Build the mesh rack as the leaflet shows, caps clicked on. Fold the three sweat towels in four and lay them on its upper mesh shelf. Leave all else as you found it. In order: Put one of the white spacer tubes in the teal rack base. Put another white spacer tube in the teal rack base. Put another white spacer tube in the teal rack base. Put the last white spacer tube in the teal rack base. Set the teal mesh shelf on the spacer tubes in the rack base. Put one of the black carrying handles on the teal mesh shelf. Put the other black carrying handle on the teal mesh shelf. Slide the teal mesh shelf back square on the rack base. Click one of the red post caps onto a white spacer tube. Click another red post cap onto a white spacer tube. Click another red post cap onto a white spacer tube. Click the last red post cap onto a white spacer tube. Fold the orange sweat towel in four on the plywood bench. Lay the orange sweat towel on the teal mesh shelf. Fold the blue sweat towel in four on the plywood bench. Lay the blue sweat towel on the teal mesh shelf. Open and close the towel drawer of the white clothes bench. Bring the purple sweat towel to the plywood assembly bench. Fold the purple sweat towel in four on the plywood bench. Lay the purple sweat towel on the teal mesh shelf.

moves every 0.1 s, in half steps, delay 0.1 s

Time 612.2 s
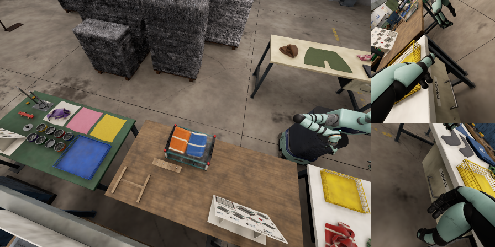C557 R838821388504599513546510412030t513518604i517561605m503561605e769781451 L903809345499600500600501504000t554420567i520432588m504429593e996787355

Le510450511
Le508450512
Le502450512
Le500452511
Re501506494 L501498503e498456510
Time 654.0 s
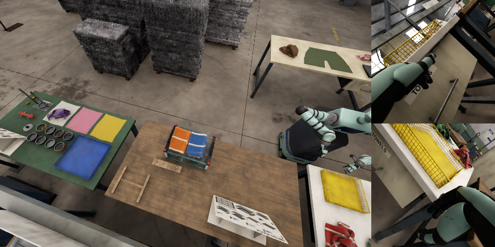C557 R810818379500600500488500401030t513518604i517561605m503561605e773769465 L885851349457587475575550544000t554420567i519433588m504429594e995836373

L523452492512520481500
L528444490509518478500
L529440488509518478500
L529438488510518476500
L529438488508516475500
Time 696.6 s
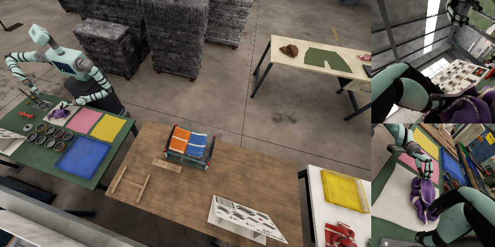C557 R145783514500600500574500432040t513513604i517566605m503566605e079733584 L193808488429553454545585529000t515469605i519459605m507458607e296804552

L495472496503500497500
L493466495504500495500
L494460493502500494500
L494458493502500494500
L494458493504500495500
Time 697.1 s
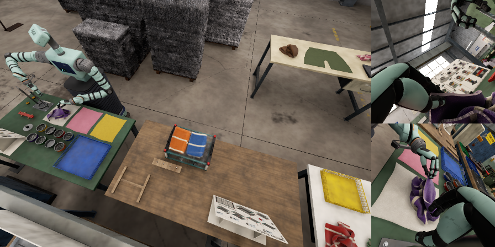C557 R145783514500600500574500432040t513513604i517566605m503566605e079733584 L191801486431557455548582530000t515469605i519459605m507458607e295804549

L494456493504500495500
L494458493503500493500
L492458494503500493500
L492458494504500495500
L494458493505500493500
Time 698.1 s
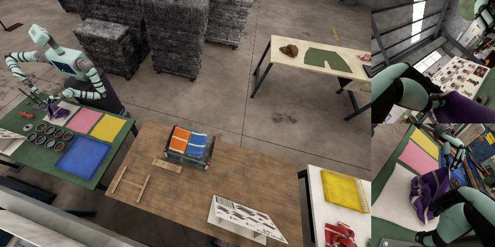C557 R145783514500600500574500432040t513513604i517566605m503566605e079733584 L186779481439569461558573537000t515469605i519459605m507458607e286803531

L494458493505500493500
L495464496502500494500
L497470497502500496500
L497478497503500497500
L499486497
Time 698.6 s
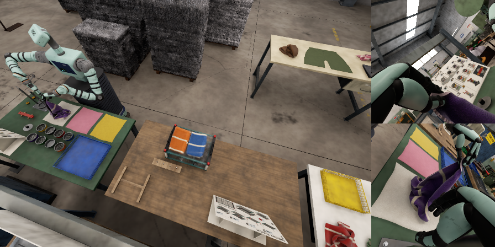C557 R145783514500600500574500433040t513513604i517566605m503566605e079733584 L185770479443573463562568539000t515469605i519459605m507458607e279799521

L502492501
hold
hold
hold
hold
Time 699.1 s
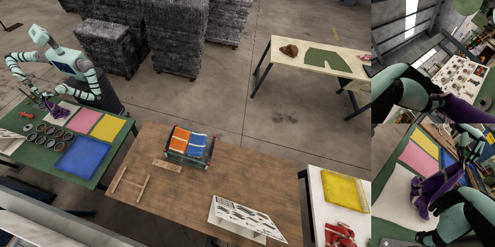C557 R145783514500600500574500433040t513513604i517566605m503566605e079733584 L184768479443574464562567540000t515469605i519459605m507458607e278799519

hold
L503498499
hold
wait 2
L504490502501500498500
L504480502
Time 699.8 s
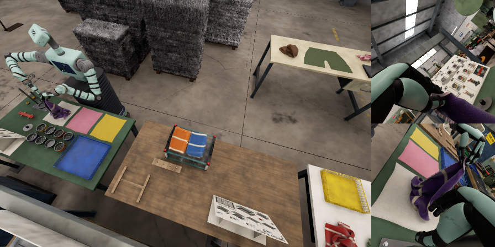C557 R145783514500600500574500433040t513513604i517566605m503566605e079733584 L184769479443574464562567540000t515469605i519459605m507458607e278798519

L502468501501500498500
L503458499502500496500
L504452500502500496500
L504450502502500496500
L502450501502500496500
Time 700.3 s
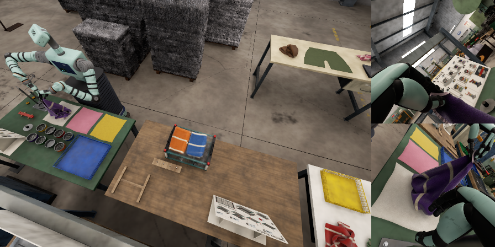C557 R145783514500600500574500432040t513513604i517566605m503566605e079733584 L185760478446576465564565541000t515469605i519459605m507458607e274794512

L503450499503500497500
L503450499503500497500
L503450499502500496500
L504450500502500496500
L504450500502500496500
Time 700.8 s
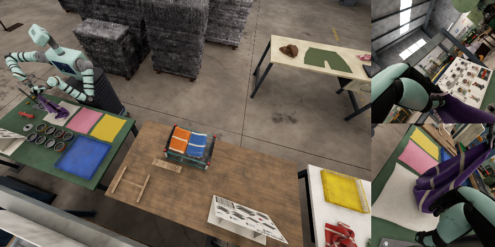C557 R145783514500600500574500433040t513513604i517566605m503566605e079733584 L185747478448579467567561542000t515469605i519459605m507458606e268785501

L504448500502500496500e477460468
L502450501
L502458501503498499500
L504466500503498497500
L504474500501500498500
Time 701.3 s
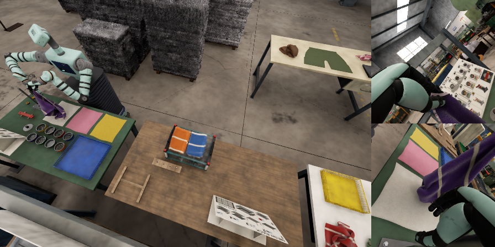C557 R145783514500600500574500433040t513513604i517566605m503566605e079733584 L185735477451581468568558544000t515469605i519459605m507458606e262774492

L504484502
L504492502
hold
hold
hold
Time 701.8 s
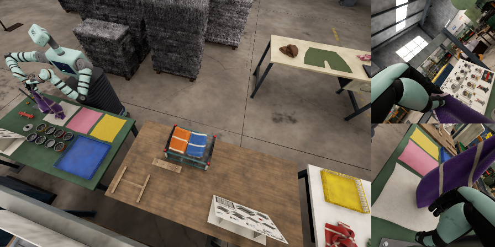C557 R145783514500600500574500433040t513513604i517566605m503566605e079733584 L185731477452582469569558544000t515469605i519459605m507458606e262770490

hold
hold
hold
hold
hold
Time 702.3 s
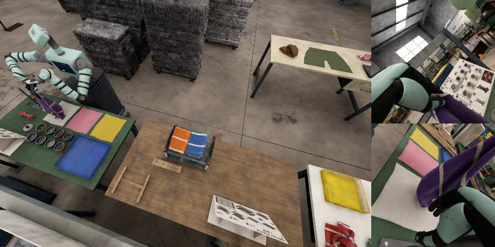C557 R145783514500600500574500432040t513513604i517566605m503566605e079733584 L185731477452582469569558544000t515469605i519459605m507458606e262770490

hold
hold
hold
hold
hold
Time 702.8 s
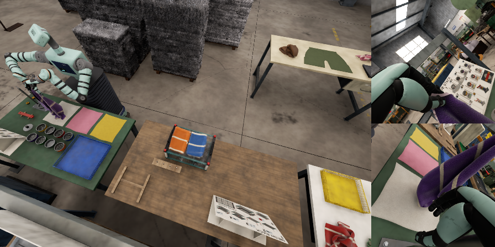C557 R145783514500600500574500433040t513513604i517566605m503566605e079733584 L185731477452582469569558544000t515469605i519459605m507458606e262770490

hold
R502494501 L503494503
R504486502e501492498 L503484503e519474491
R503474503e502480501 L503472503e535450489
R503460503e504468502 L505460504e539436495
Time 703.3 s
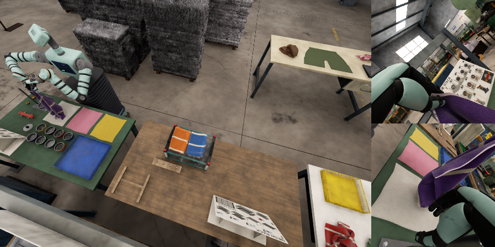C557 R145782514500600500574500432040t513513604i517566605m503566605e080732584 L185730477452582469569558544000t515469605i519459605m507458606e263767489

R503452503e504460502 L507452505e538428497
R503444503e504456502 L505444504e532422496
R504448502e504458500 L502448501e524430500
R503456499e503462499 L502456501e522442505
R500460500e504464502 L502460501e519448506
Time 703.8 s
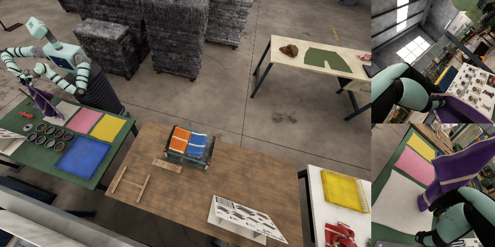C557 R145769515500600500574500433040t513513604i517566605m503566605e080721585 L185717478452582469569558544000t515469605i519459605m507458606e272747487

R502458501e504464502 L502458501e517448505
R504458502e503464499 L504458502e515448504
R502458501e502464501 L504458502e515448504
R502458501e502464501 L504460502e514450504
R501460503e502464501 L504460502e514450504
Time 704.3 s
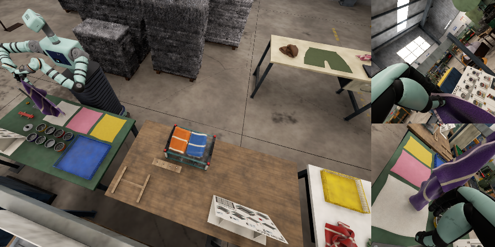C557 R145758514500600500574500432040t513513604i517566605m503566605e081710585 L185706478452582469569558544000t515469605i519459605m507458606e277732488

R503464503e503466499 L502462501e514452504
R504460502e503462499 L502460501e512450503
R502460501e503462499 L502460501e514450504
R502462501e503464499 L504462502e516448503
R502468501e501466498 L504470502e515452504
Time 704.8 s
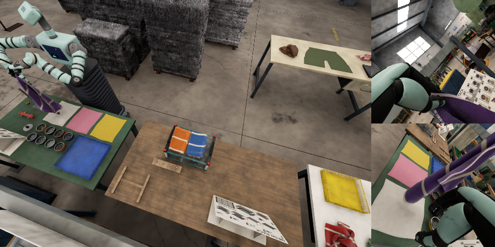C557 R145748514500600500574500433040t513513604i517566605m503566605e082699586 L185695477452582469569558544000t515469605i519459605m507458606e280717489

R502480501e501476498 L504480502e514464502
Le508478501
hold
L502496501
hold
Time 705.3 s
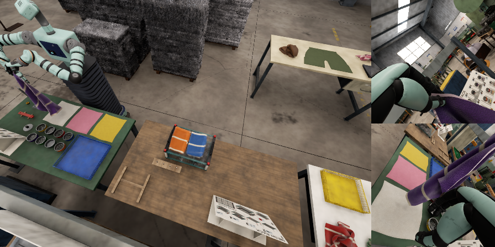C557 R145744514500600500574500432040t513513604i517566605m503566605e082693586 L185691477452582469569558544000t515469605i519459605m507458606e284709490

R503494503
hold
hold
hold
hold
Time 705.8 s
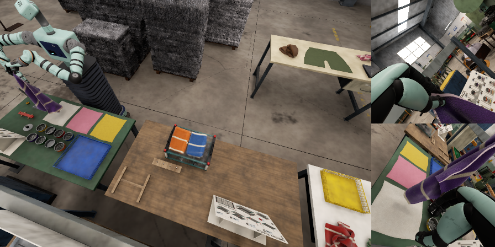C557 R145744514500600500574500433040t513513604i517566605m503566605e082694586 L185691477452582469569558544000t515469605i519459605m507458606e284709490

hold
hold
hold
hold
hold
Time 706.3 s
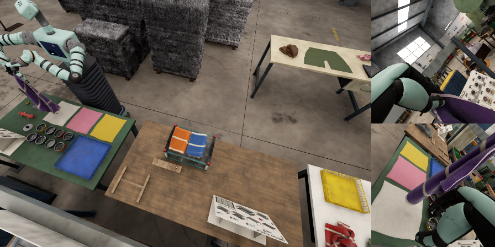C557 R145744514500600500574500433040t513513604i517566605m503566605e082693586 L185691477452582469569558544000t515469605i519459605m507458606e284709490

hold
hold
hold
hold
hold
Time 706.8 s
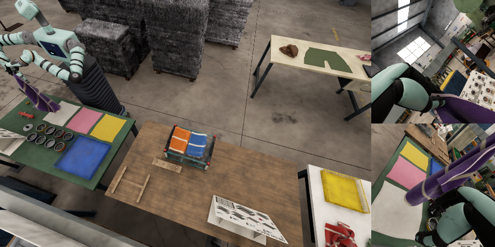C557 R145744514500600500574500432040t513513604i517566605m503566605e082693586 L185691477452582469569558544000t515469605i519459605m507458606e283709490

hold
hold
hold
B499501500
B496506500
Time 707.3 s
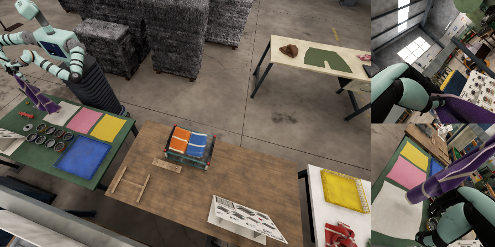C557 R145743514500600500574500433040t513513604i517566605m503566605e082693586 L185691477452582469569558544000t515469605i519459605m507458606e283709490

B493512500
L511494505500500500500 B490517499
B486522499
B482528500
B480533500
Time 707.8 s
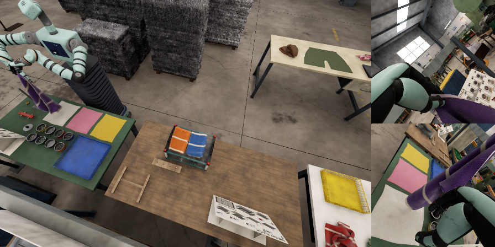C557 R153744517500600500574500432040t513513604i517566605m503566605e090693588 L192691479452582469569557544000t515469605i519459605m507458606e292709492

B477538499
B474542499
B472546499
B470549499
B468553499
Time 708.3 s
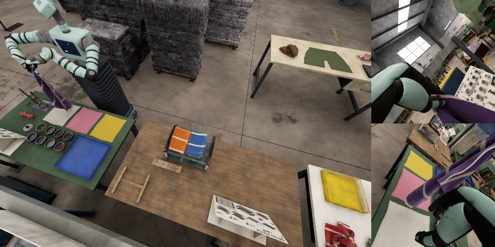C557 R178744524500600500574500432040t513513604i517566605m503566605e115693595 L217691487452582469569557544000t515469605i519459605m507458606e316709498

B466555498
B464557498
B463559499
B464560499
B464560499
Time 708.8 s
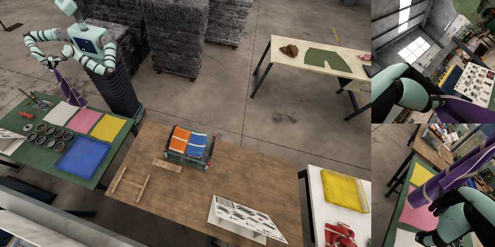C557 R213743534500600500573500432040t513513604i517566605m503566605e150693606 L252691497452582469569557544000t515469605i519459605m507458606e351709508

B463560499
B463560498
B464559498
B465556499
B466554499
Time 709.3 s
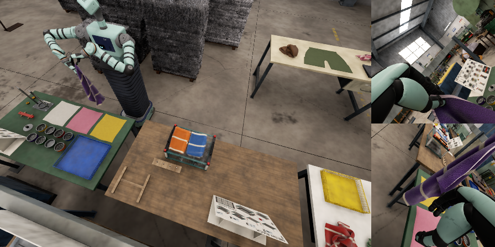C557 R250743544500600500573500431040t513513604i517566605m503566605e188693617 L290691507451582470570557543000t515469605i519459605m507458606e388709517

B468552499
B470549499
B473545499
B475540499
B478536499
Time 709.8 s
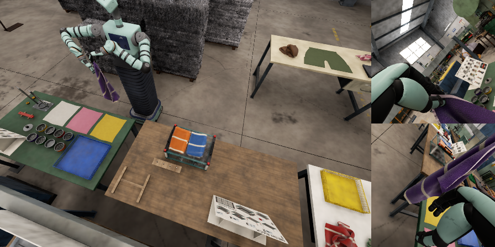C557 R283743553500600500572500431040t513513604i517566605m503566605e220694626 L322691515451582470570557543000t515469605i519459605m507458606e420709526

B481532499
B484527499
B486521500
B490515500
B494510500
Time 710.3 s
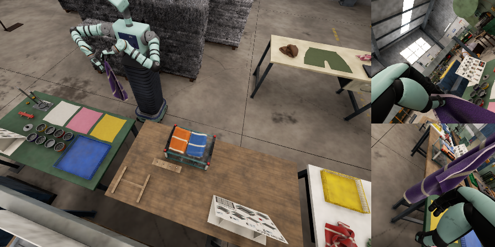C557 R302743558500600500572500431040t513513604i517566605m503566605e239694631 L341691520451582470570557543000t515469605i519459605m507458606e438709530

hold
B499502500
B500505500
B500509500
B500513500
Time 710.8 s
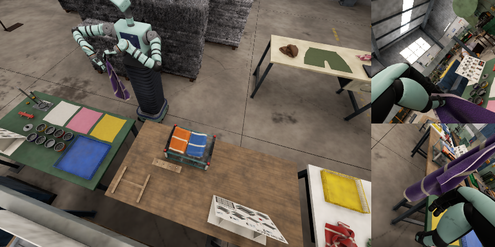C557 R304744559500600500572500431040t513513604i517566605m503566605e243694632 L343691521451582470570557543000t515469605i519459605m507458606e442709531

B500517500
B500521500
B500525500
L502498501 B500529500
B500533500
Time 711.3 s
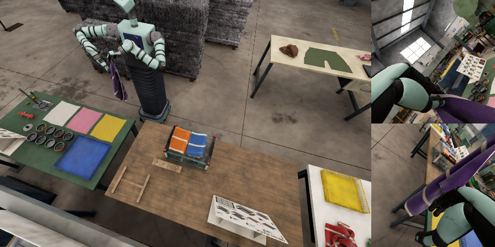C557 R315743556500600500572500431040t513513604i517566605m503566605e253694628 L354691518451582470570557543000t515469605i519459605m507458606e453709528

B500536500
B500539500
B500543500
B500547500
B500549500
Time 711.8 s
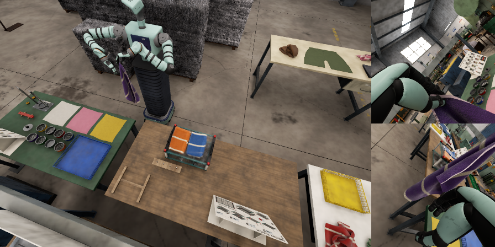C557 R334744550500600500572500431040t513513604i517566605m503566605e273693622 L373691512451582470570557543000t515469605i519459605m507458606e473709522

B500552500
B500555500
B500558500
B500561500
B500563500
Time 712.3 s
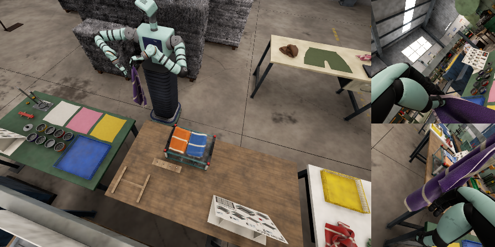C557 R363743541500600500572500431040t513513604i517566605m503566605e301693614 L402691503451582470570557543000t515469605i519459605m507458606e501709513

B500564500
B501566500
B501568500
B500570500
B499571500
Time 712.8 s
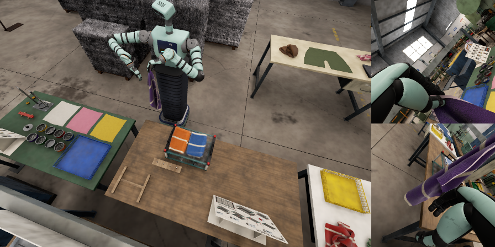C557 R398743530500600500572500431040t513513604i517566605m503566605e336693603 L437691492451582470570557543000t515469605i519459605m507458606e536709502

B500572500
B500572500
B500573500
B500574500
B500574500
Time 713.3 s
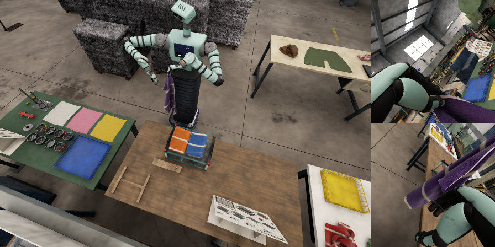C557 R437743518500600500572500431040t513513604i517566605m503566605e375693591 L476691480451582470570557543000t515469605i519459605m507458606e574709490

B500574500
B500573500
B500573500
B500573500
B500571500
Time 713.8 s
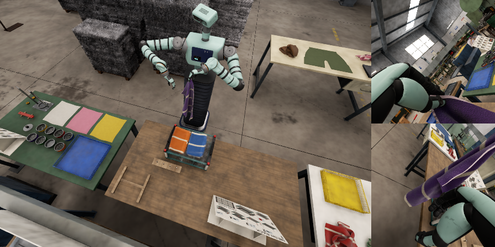C557 R476743506500600500572500431040t513513604i517566605m503566605e414693579 L515691468451582470570557543000t515469605i519459605m507458606e614709478

B500569500
B500568500
B500567500
B500565500
B500563500
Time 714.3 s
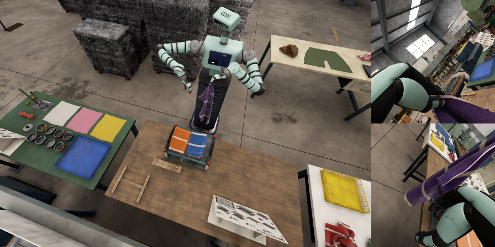C557 R513743494500600500572500431040t513513604i517566605m503566605e452693567 L552691456451582470570557543000t515469605i519459605m507458606e651709466

B500561500
B500558500
B500555500
B500553500
B500550500
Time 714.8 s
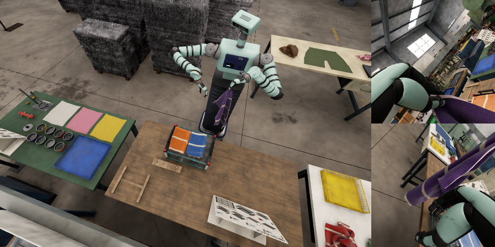C557 R546743484500600500572500431040t513513604i517566605m503566605e484693557 L585691446451582470570557543000t515469605i519459605m507458606e683709456

B500547500
B500544500
B500540500
B500537500
B500533500
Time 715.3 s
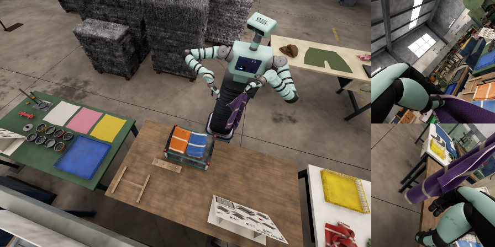C557 R570743477500600500572500431040t513513604i517566605m503566605e508693550 L609691439451582470570557543000t515469605i519459605m507458606e707709449

B500530500
B500526500
B500522500
B500518500
B500514500
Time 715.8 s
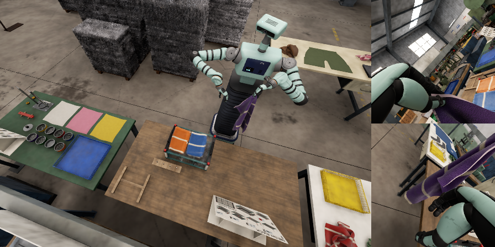C557 R586743472500600500572500431040t513513604i517566605m503566605e523693545 L625691434451582470570557543000t515469605i519459605m507458606e723709444

B500510500
B500506500
hold
hold
hold
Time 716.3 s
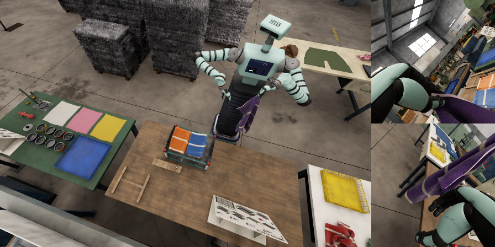C557 R590743470500600500572500431040t513513604i517566605m503566605e528693543 L629691432451582470570557543000t515469605i519459605m507458606e727709443

hold
hold
hold
B502502500
B506507500
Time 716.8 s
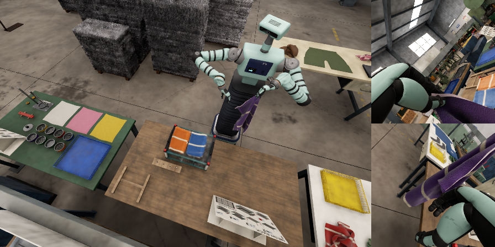C557 R589743471500600500572500431040t513513604i517566605m503566605e528693543 L628691433451582470570557543000t515469605i519459605m507458606e727709443

B512514500
B518521500
B524528499
B529533499
B534538500
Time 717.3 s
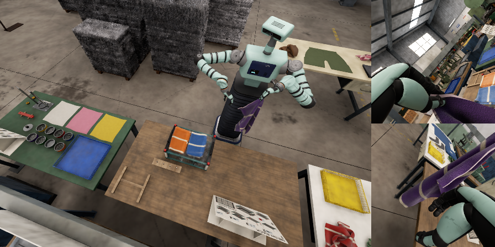C557 R595743462500600499572499431040t513513604i517566605m503566605e534694533 L634691424451582470570557542000t515469605i519459605m507458606e734709432

B538542500
B541546499
B542548499
B543550500
B545551500
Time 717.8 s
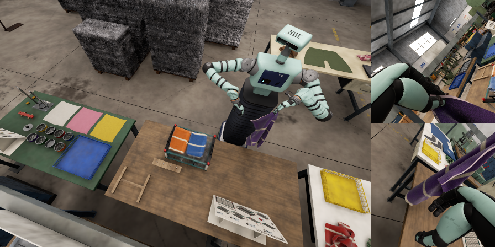C557 R612744433500600500572500431040t513513604i517566605m503566605e551694506 L651691395451582470570557543000t515469605i519459605m507458606e750709405

B545550499
B543549499
B541547500
B538543500
B535539499
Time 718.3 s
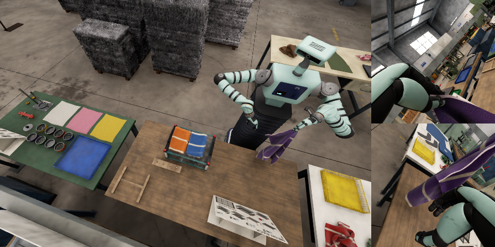C557 R632743401500600500572500431040t513513604i517566605m503566605e570693475 L671691363451582470570557543000t515469605i519459605m507458606e769709373

B531535499
B526529500
B520523500
B514517500
B509510500
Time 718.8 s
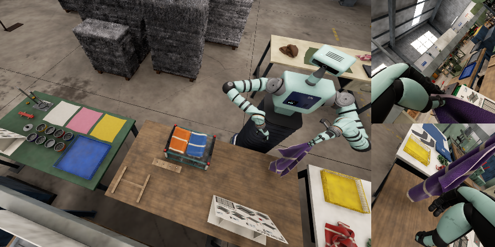C557 R644743380500600500572500430040t513513604i517566605m503566605e582693455 L683691342451582471570557542000t515469605i519459605m507458606e781709352

hold
hold
hold
hold
hold
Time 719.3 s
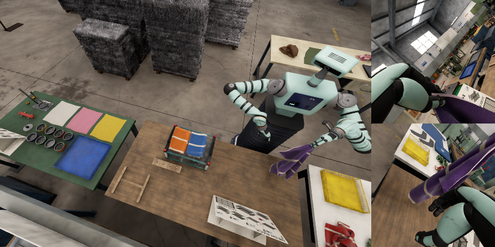C557 R645743379500600500572500430040t513513604i517566605m503566605e584693452 L684691341451582470570557542000t515469605i519459605m507458606e783709349

hold
hold
hold
hold
hold
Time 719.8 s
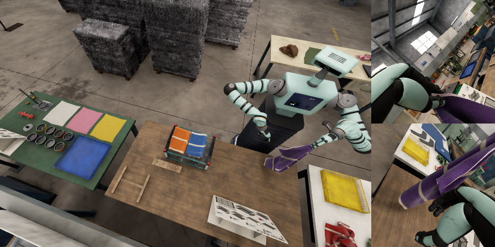C557 R645743378500600500572500430040t513513604i517566605m503566605e584693452 L684691340451582470570557542000t515469605i519459605m507458606e783709349

hold
hold
hold
hold
hold
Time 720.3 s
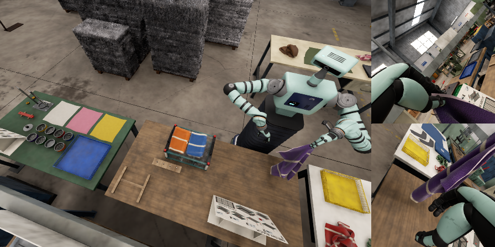C557 R645743378500600500572500430040t513513604i517566605m503566605e584693452 L684691340451582470570557542000t515469605i519459605m507458606e783709349

hold
hold
hold
hold
hold
